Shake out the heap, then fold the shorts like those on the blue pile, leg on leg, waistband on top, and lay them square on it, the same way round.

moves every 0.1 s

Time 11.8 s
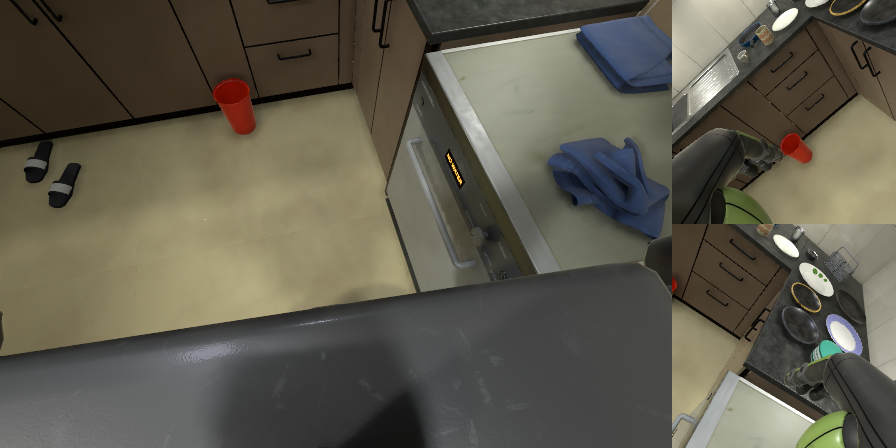C566 R571531354500600500485500599096t515488623i521606624m504606625r487607622l472604602e609542298 L475530341500600500515500401096t515512623i521394624m504394625r487393622l472396602e415521297 E492566

B521520428
B522520425
B523521422
B524522420
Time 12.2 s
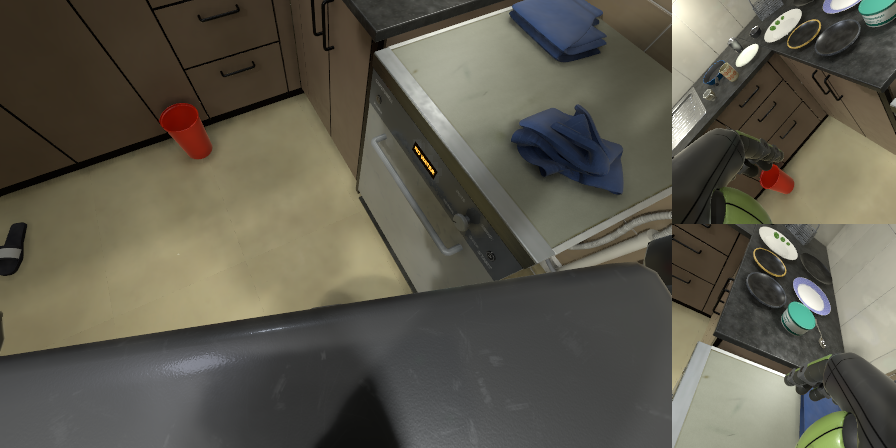C566 R571531354500600500485500599096t515488623i521606624m504606625r487607622l472604602e609542298 L475530341500600500515500401096t515512623i521394624m504394625r487393622l472396602e415521297 E492566

B525522417
B525522416
B525523415
B526523413
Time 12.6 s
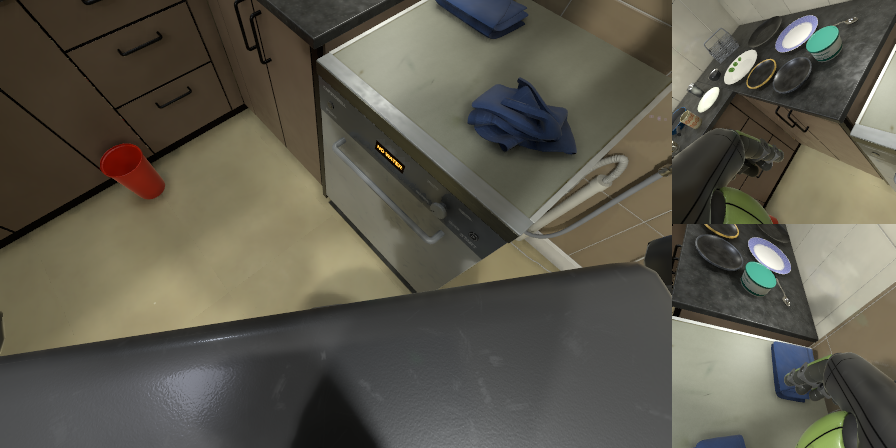C566 R571531354500600500485500599096t515488623i521606624m504606625r487607622l472604602e610542295 L475530341500600500515500401096t515512623i521394624m504394625r487393622l472396602e416521301 E492566

B526523413
B526523414
B526523415
B526523415
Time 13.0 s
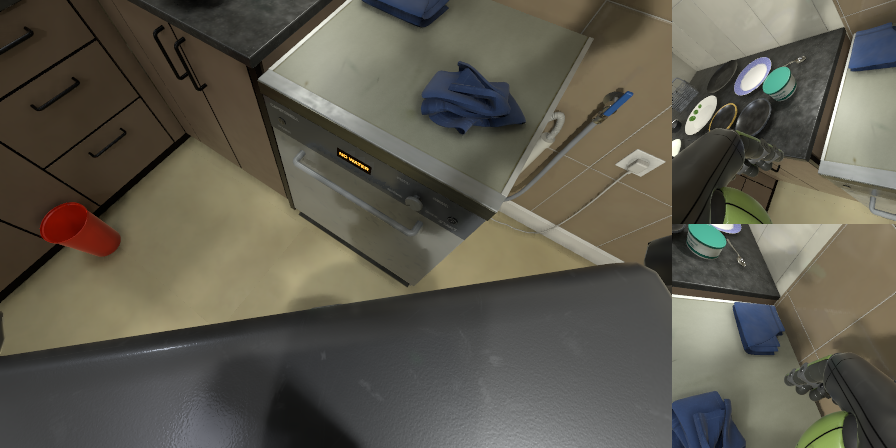C566 R572531354500600500485500599096t515488623i521606624m504606625r487607622l472604602e609542298 L475530341500600500515500401096t515512623i521394624m504394625r487393622l472396602e415521297 E492566

B525523416
B524522418
B523521420
B523521423
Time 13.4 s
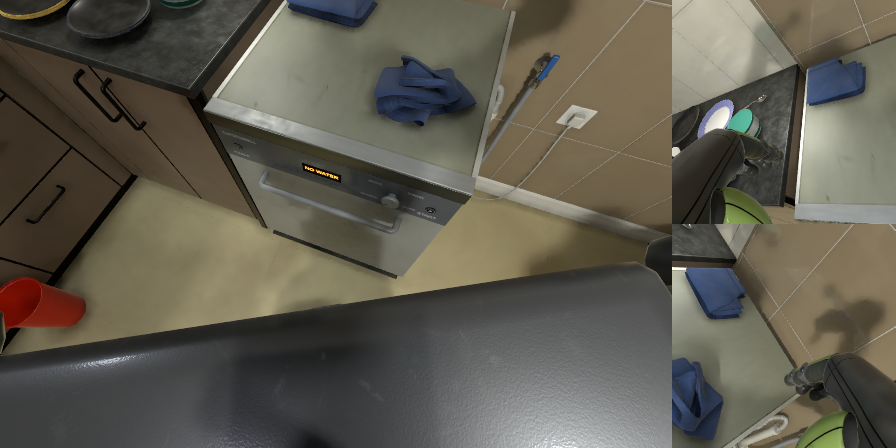C566 R572531354500600500485500599096t515488623i521606624m504606625r487607622l472604602e609542297 L475530341500600500515500401096t515512623i521394624m504394625r487393622l472396602e416521297 E492566

B522520426
B521519430
B519518434
B518517438
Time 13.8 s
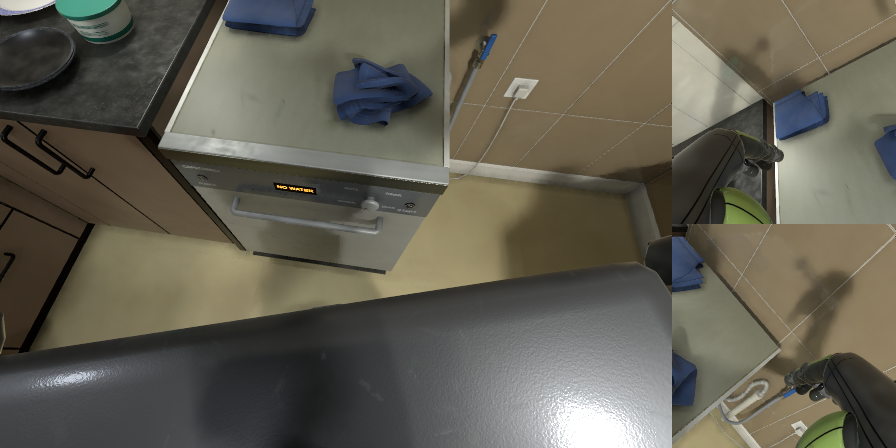C566 R572531354500600500485500599096t515488623i521606624m504606625r487607622l472604602e610542295 L475530341500600500515500401096t515512623i521394624m504394625r487393622l472396602e416521300 E492566

B517516443
B515515447
B514513452
B512512458
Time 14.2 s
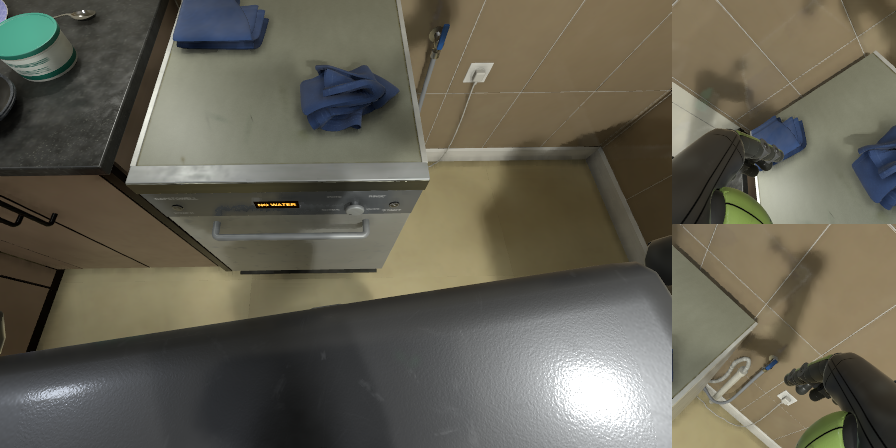C566 R572531354500600500485500599096t515488623i521606624m504606625r487607622l472604602e610542296 L475530341500600500515500401096t515512623i521394624m504394625r487393622l472396602e416521299 E492566

B511510463
B509509469
B507507475
B505505482
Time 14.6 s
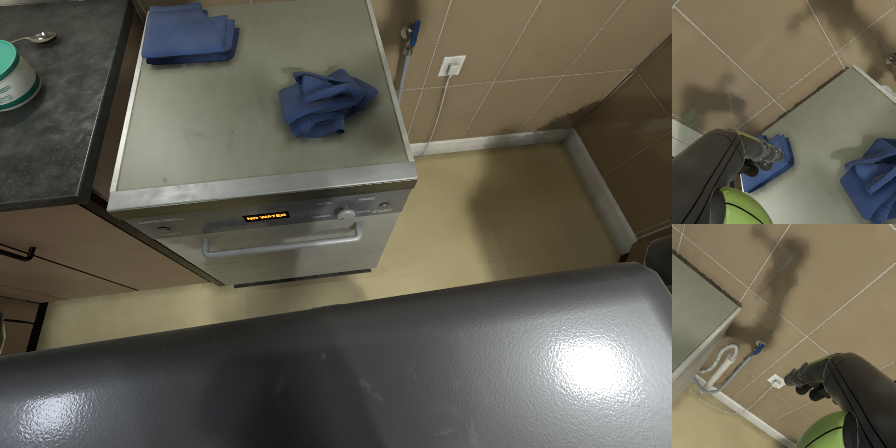C566 R572531354500600500485500599096t515488623i521606624m504606625r487607622l472604602e609542297 L475530341500600500515500401096t515512623i521394624m504394625r487393622l472396602e416521297 E492566

B503503488
B502502493
hold
hold
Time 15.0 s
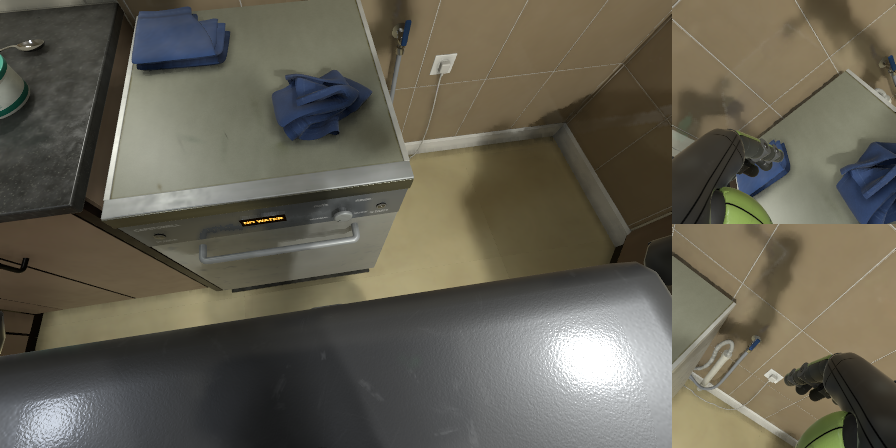C566 R572531354500600500485500599096t515488623i521606624m504606625r487607622l472604602e609542297 L475530341500600500515500401096t515512623i521394624m504394625r487393622l472396602e415521297 E492566

hold
E504490
E514466
E526439
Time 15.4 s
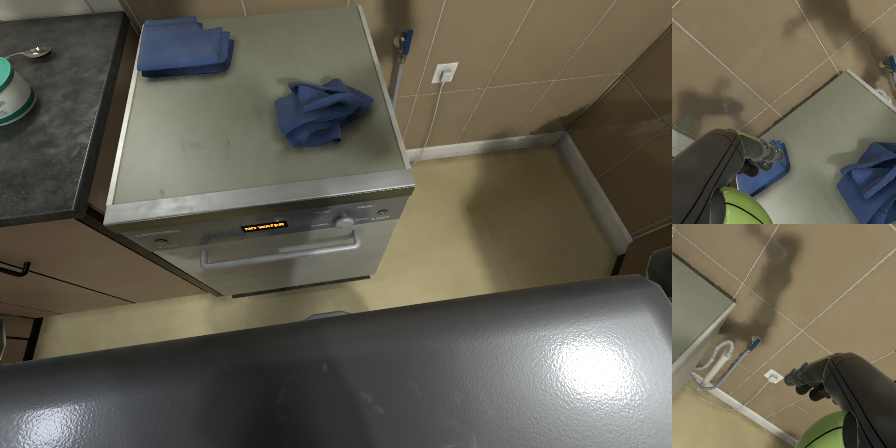C564 R573531352500600500487500599096t515488623i521606624m504606625r487607622l472604602e610542295 L477531340500600500513500401096t515512623i521394624m504394625r487393622l472396602e416522298 E492564

E532424
E529432
hold
hold
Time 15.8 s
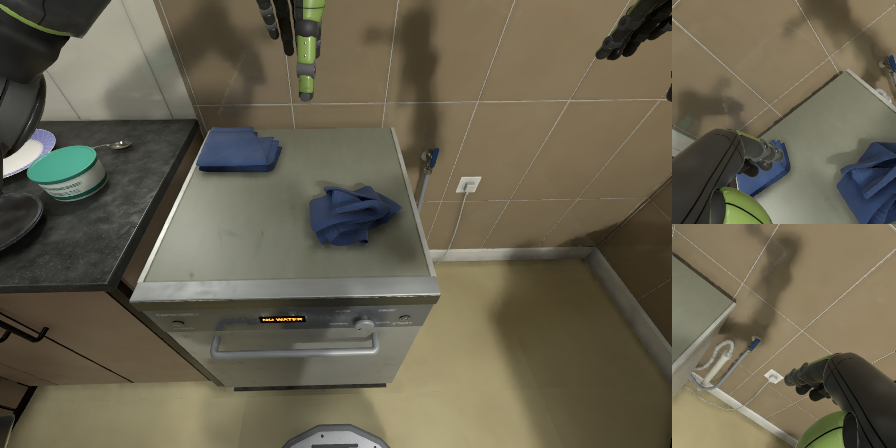C547 R588537338500600500499500600096t515488623i521606624m504606625r487607622l472604602e617548277 L490537338500600500501500400096t515512623i521394624m504394625r487393622l472396602e425528303 E499547

hold
hold
hold
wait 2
L496502499t500491501i500509501m500509500r500510500l500507504
